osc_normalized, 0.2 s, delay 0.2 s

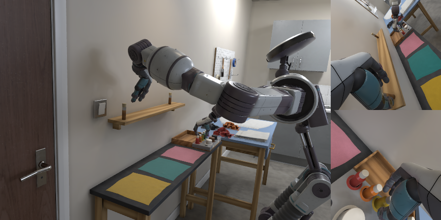R 638 -330 877, 4 -24 -97, 100 8 2, 42, tips 21 26 153, 30 89 155, 6 89 154. L 706 518 1256, 36 6 -93, -17 99 0, 38, tips 21 -28 154, 30 -87 155, 6 -87 155. Base. Camera 51 1520 1437, 44 -88 -19, -89 -46 6

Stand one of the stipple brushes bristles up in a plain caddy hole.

[0.005, 0.017, 0.169, 0.001, -0.004, 0.029, 0.29, 0.000, 0.000, 0.000, 0.000, 0.000, 0.000, 0.000, 0.000, 0.000, 0.000, 0.000, 0.000, 0.000, 0.000, 0.000, 0.36, 0.000, 0.000, 0.000, 0.000, 0.000, 0.000, 0.000, 0.000, 0.000, 0.000, 0.000, 0.000]
